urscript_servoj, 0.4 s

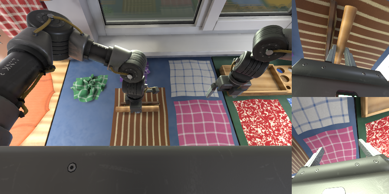R joints 87 52 -108 116 -73 -11 152, 430 -346 900, 0 0 -100, 0 -100 0, 110. L joints 81 3 -114 104 -68 -15 101, 395 41 836, 0 0 -100, -100 -2 0, 27. Torso joints 798. Base. Head 0 62. Camera 115 0 1475, 47 0 -88, 0 -100 0
servoj([1.5107, 0.9091, -1.8762, 2.0219, -1.2663, -0.1847, 2.6606]) # right
rq_move(0) # right
servoj([1.4081, 0.0540, -1.9842, 1.8105, -1.1941, -0.2586, 1.7608]) # left
rq_move(193) # left
set_torso([0.798])
set_base([0.000, 0.000, 0.0000])
set_head([-0.0014, 1.0811])

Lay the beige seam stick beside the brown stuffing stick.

servoj([1.3660, 0.0220, -2.0004, 1.7212, -1.1670, -0.2705, 1.7083]) # left
rq_move(204) # left
set_base([0.000, 0.000, 0.0002])
set_head([-0.0042, 1.0815])
